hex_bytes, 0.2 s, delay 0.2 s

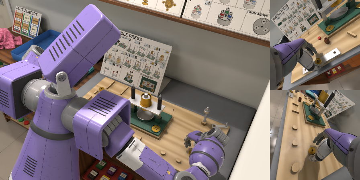R 272 1051 797, 0 100 0, -41 0 91, 53, tips 15 13 125, 24 81 126, 7 81 125, -10 40 66. L -214 1049 992, 1 100 1, -53 1 -85, 47, tips 15 -16 124, 23 -78 126, 6 -78 125, -10 -40 66. Base. Camera 1100, 0 65 76, 100 -1 0

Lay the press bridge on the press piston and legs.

80080080080080080074A8008008008008008008008008008008008007F880487680C7EA7F79B6801800801800800800800803800800800800800800800
